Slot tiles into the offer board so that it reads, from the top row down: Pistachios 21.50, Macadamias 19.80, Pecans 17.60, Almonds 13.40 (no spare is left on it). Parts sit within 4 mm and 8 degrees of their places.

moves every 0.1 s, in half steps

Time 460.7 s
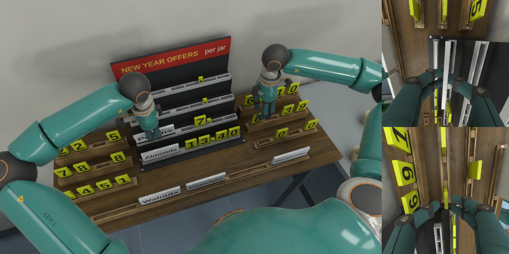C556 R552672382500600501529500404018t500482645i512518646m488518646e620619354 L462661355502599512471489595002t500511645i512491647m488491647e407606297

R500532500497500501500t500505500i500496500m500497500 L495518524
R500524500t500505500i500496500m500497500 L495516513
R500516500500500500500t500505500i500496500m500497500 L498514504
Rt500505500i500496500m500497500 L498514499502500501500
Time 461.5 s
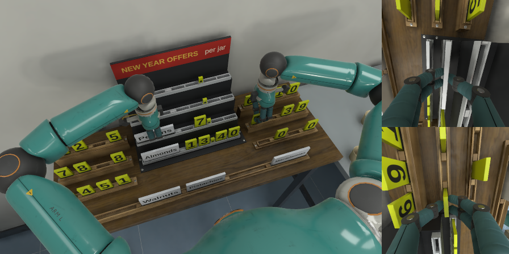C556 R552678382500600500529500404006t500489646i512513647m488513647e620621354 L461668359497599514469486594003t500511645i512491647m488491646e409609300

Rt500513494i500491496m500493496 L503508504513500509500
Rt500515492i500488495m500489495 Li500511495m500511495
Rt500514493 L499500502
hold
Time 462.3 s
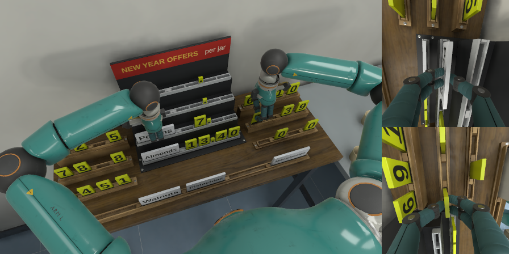C556 R552674382500600500529500404002t500492645i512512646m488512646e620620354 L462669359493598520470479593005t500513646i512491647m488490646e409609300

R479466483504500502500 Lt500503500i500497500m500497500
R472470479 L500500500t500503500i500496500m500496500
R467470481504500500500 L500494500t500507499i500491500m500492500
R461472485504500500500 L500474500
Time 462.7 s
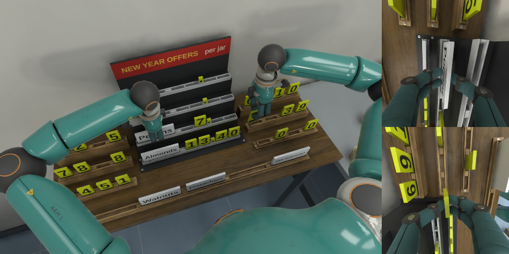C556 R546667378499600502529502404002t500492645i512512646m488512646e617617356 L462668359493598520470479593014t500517646i512486647m488486646e409609300

R457474487504500502500 L496458496
R454476488504500502500 L479462476496500498500m500497500
R454480490505500503500 L460478451492500498500
R452482494 L446496435488502496500
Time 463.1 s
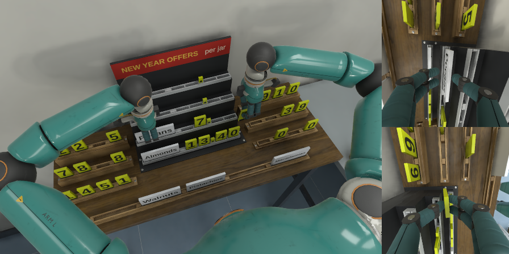C556 R536662376498600506529506404002t500492645i512512646m488512646e609616359 L457661354494598517470482594023t500521645i512480647m488481646e405606294

R451484495504500502500e458486512 L441510426487502495500
R451490495506500501500 L441524426487502495500e459504426
R448492496506500501500 L442534428488502496500e464502424
R449496494504500502500 L446544435488500496500
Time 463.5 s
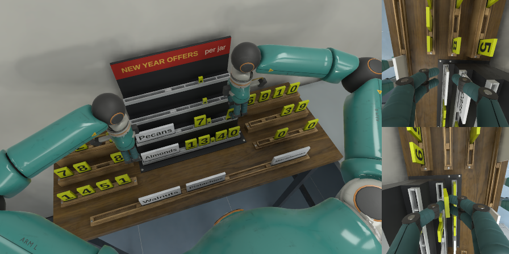C556 R525659375497600509528510405002t500492645i512512646m488512646e600613361 L444665338497600509471491595024t500521645i512480647m488480646e396607278

R452502494504500502500 L447554440487500495500
R458504494 L456552453488502496500
R469504495504498502500 L470542467492502498500
R484504496 L486524484496500500500
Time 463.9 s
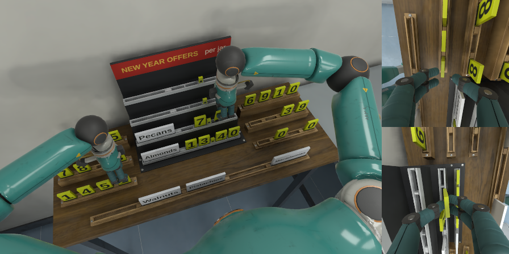C556 R516660373496599511529512405002t500492645i512512646m488512646e592614363 L435676327500600501471499596024t500521645i512480647m488480646e392610267

L496508496
hold
hold
R497508510496506498500 L501516498t500497500i500504500m500504500
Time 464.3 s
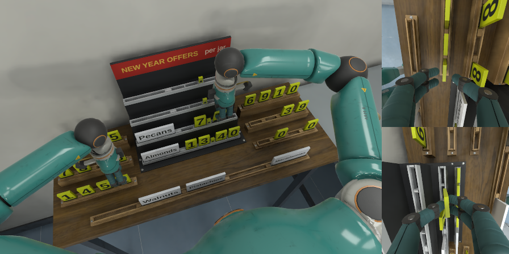C556 R515660373496599512529513405002t500492645i512512646m488512646e591614363 L435677327500600500471500596024t500521645i512480647m488480646e392610266

R494516517494508495500 L501532498t500496500i500505500
R495520513496506496500 L501534498t500496500i500505500m500504500
R497518505 L500524500t500496500i500505500m500504500
R500518500500500500500 L500514500t500496500i500505500m500504500
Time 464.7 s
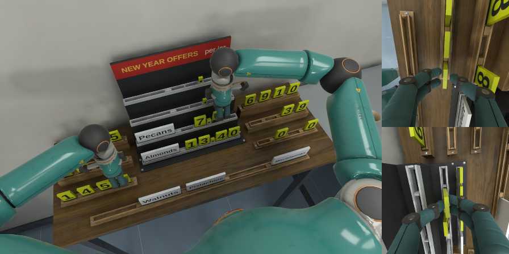C556 R515664376499600509525509404002t500492645i512512646m488512646e589616364 L435683326500600500471500596014t500517645i512486647m488485646e391612267

R500518500502500501500 L500506500t500496500i500505500m500504500
R498516504512500504500 L500502500t500496500i500505500m500505500
R499514506521500506500 Lt500496500i500505500m500505500
R500508504518500505500 Lt500498500i500501499m500505500
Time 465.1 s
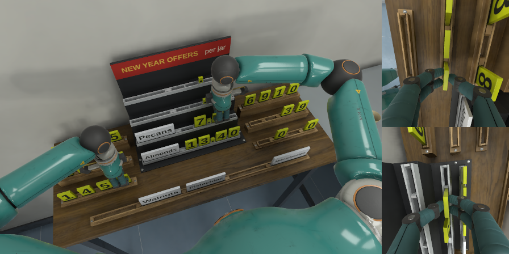C556 R514667377497598517525517405003t500492645i512511646m488512646e590617364 L435684326500600500471500596006t500513645i512490647m488489647e391613267

Lt500499500i500502499m500501500
Lt500494497i500506497m500504498
Lt500488495i500510496m500508496
Rt500510495i500492497m500492497 Lt500485493i500512495m500510495
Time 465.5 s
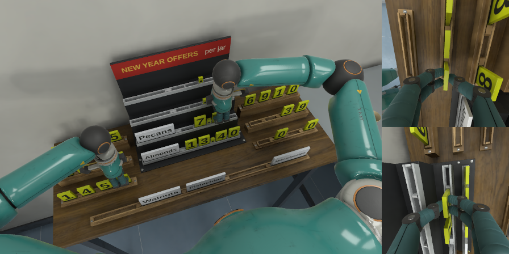C556 R514668377496598520525521405003t500491645i512511646m488512645e591617364 L435684326500600500471500596004t500512645i512491646m488491646e391613267

Rt500503498i500497499m500497499
Rt500499500i500501500m500501500 Li500512495m500510495
Rt500498500i500502500m500503500 Lm500510496
Rt500498499i500504500m500504500
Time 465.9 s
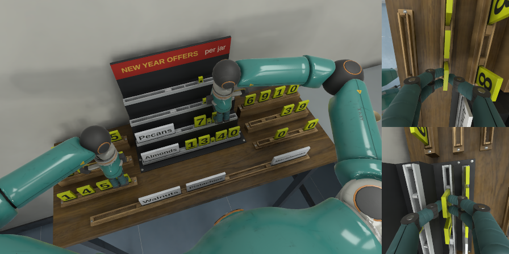C556 R514668377496598520525521405006t500489646i512512646m488513645e591617364 L435684326500600500471500596003t500511645i512492646m488491646e391613267

Rt500497499i500505500m500504500
Rt500491500i500508501m500507501
Ri500505501m500504501
hold
